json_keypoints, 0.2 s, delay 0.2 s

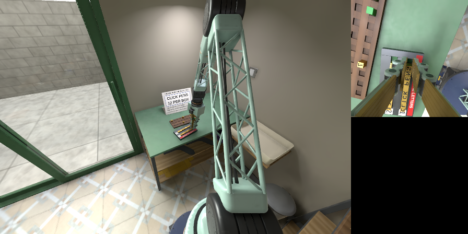R 667 -330 55, 0 0 -100, -99 -13 0, 13. Base. Camera 56 171 804, 68 -35 -64, -46 -89 0
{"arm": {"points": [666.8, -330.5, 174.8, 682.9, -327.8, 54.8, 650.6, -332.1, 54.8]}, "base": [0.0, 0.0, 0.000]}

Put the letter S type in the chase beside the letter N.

{"arm": {"points": [666.6, -328.2, 167.0, 676.6, -326.3, 47.0, 656.8, -329.0, 47.0]}, "base": [-0.1, 0.0, 0.000]}
